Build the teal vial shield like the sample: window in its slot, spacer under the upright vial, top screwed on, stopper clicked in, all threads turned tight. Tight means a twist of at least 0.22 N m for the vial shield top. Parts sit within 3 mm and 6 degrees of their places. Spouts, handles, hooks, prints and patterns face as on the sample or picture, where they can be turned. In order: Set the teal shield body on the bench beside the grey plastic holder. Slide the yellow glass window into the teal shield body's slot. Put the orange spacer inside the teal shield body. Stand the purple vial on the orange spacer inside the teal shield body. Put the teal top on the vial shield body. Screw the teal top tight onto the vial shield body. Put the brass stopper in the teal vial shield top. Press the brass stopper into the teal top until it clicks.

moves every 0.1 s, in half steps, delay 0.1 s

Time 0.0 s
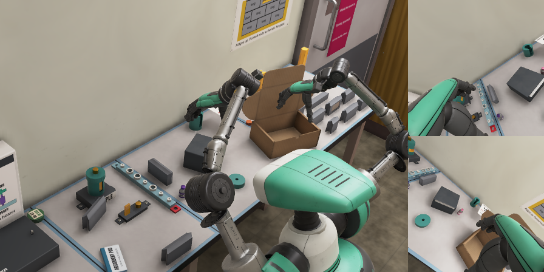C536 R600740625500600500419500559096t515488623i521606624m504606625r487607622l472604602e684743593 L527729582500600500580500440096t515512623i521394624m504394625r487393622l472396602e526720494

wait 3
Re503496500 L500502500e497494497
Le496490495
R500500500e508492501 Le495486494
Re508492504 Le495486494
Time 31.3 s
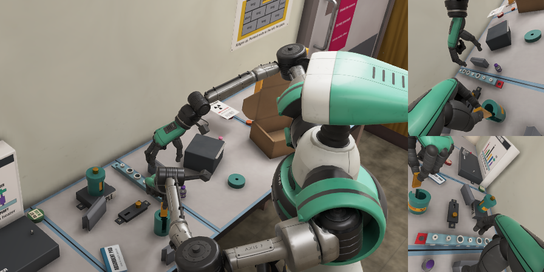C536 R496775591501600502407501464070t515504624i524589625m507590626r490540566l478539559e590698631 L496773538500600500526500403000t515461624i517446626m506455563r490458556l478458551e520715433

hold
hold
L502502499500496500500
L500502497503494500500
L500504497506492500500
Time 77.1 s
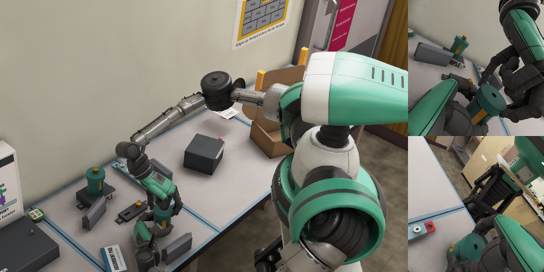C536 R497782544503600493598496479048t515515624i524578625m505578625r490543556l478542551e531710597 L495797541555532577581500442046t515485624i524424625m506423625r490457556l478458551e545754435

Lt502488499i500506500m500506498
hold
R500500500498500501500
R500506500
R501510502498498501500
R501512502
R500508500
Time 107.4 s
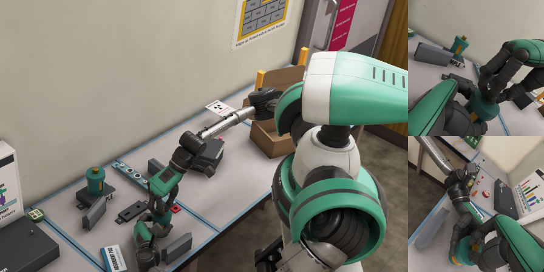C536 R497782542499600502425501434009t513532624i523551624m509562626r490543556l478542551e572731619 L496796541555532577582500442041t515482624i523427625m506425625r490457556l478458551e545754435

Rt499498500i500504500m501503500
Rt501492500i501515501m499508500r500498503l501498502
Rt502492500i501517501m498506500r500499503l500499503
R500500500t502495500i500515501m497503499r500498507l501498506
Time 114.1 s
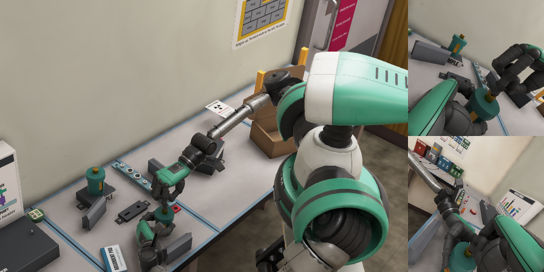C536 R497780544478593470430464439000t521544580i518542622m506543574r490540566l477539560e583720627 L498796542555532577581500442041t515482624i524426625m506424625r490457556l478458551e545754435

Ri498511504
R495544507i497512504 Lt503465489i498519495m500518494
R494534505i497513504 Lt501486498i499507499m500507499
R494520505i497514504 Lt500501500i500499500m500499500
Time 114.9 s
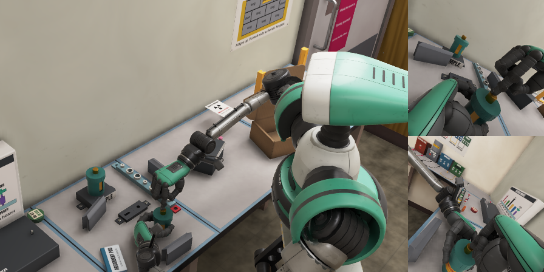C536 R496778544481594472429467438000t521544580i516552626m506543574r490540566l477539560e583717628 L496797541555532577582500442048t516487624i524424626m506422626r490457556l478458551e545754435

R504422499i501496499 Lt499508499i500490500m500490500r500502503l500502504
R502422499i501492498 L502498499t499513500i500486500m500486500r500501503l500501503
R500438500 L493494488i500488500m500488500r500502506l500501504
R500456500 L480490473t500506501m500494500r500501505
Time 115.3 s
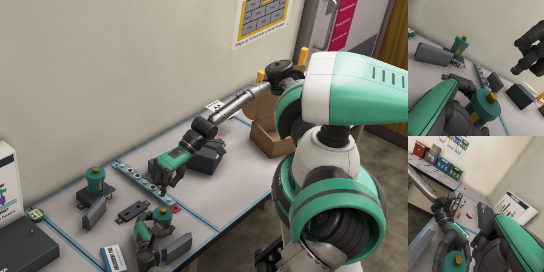C536 R497763544480594472429467438000t521544580i517550625m506543574r490540566l477539560e583709630 L496796540555532577582500442070t515497624i524412626m506410626r490458559l478459554e545753434

R500476500 L468484459t501501500m500499499r500500504l501502504
L464478451t501499500r500500502l501502503
L466460453m500501500r500500502l501501503
L473444462
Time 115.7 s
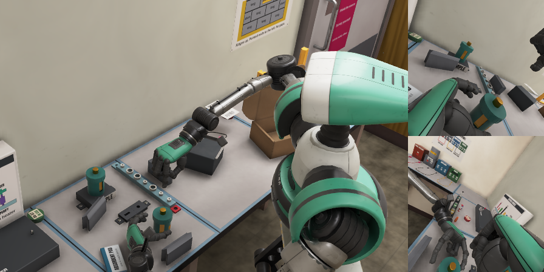C536 R497759545480594472429467438000t521544580i517548625m506543574r490540566l477539560e584707630 L490793533555532577582500442077t515499624i524408626m506407625r490459564l478461558e544752431

L486444478r500500502
L495454491
L500472500
R500500500 L501488502
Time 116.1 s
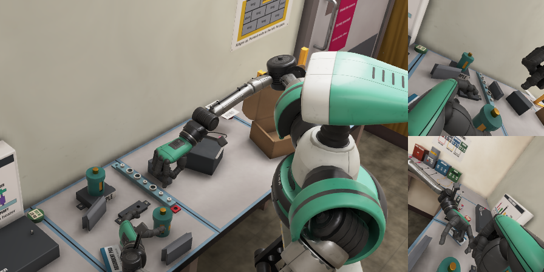C536 R497759544480594472429467438000t521544580i517548625m506543574r490540566l477539560e584707630 L487782528555532578582500442076t515499624i524408626m506408626r490459566l479461559e542747424

hold
hold
hold
hold
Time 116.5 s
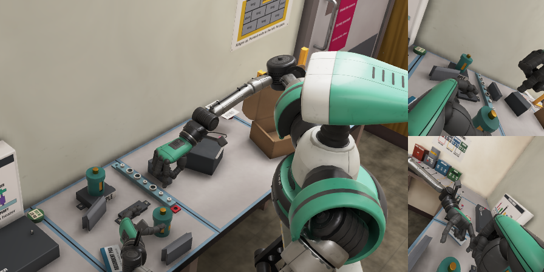C536 R497759544480594472429467438000t521544580i517548625m506543574r490540566l477539560e584707630 L487781528555532577582500442076t515499624i524408626m506408626r490459566l479461559e542747424

hold
hold
hold
hold
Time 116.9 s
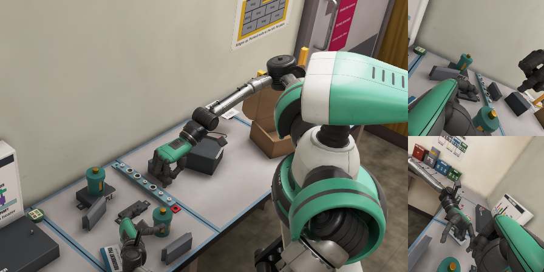C536 R497759544480594472429467438000t521544580i517548625m506543574r490540566l477539560e584707630 L487781528555531578582500442076t515499624i524408626m506408626r490459566l479461559e542747424

hold
hold
hold
hold
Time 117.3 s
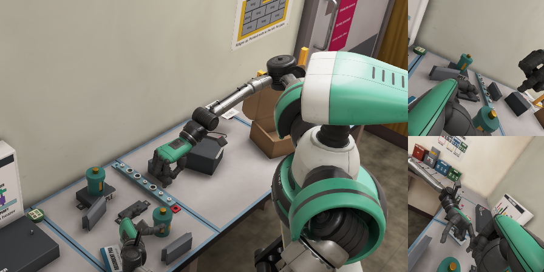C536 R497759544480594472429467438000t521544580i517548625m506543574r490540566l477539560e584707630 L487781528555531578582500442076t515499624i524408626m506408626r490459566l479461559e542747424

done
